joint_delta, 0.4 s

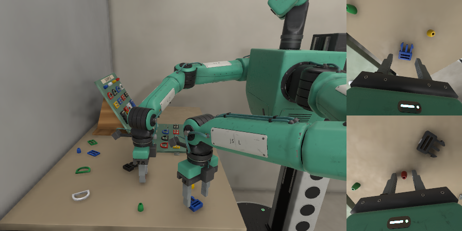R joints 87 -19 -107 51 -82 75 -111, 593 228 17, 0 0 -100, 0 -100 0, 40. L joints 91 76 -107 128 80 -77 2, 423 359 40, 0 0 -100, -78 -63 0, 59. Torso joints 580. Base. Camera 493 850 453, 0 -95 -33, -100 -1 2

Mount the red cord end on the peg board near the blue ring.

R497500498500498497501500 B500500500
